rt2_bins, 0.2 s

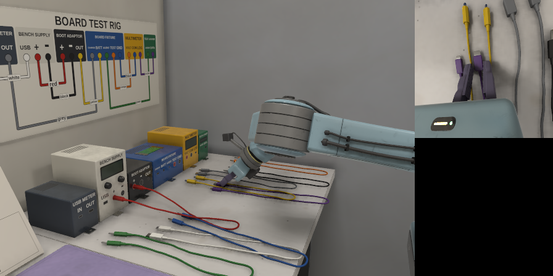R 659 -128 20, 70 6 -71, 10 -100 0, 20. Base. Camera 279 797 393, 42 -88 -24, -90 -43 0

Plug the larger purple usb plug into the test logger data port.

0 130 128 124 128 128 128 186 128 128 128
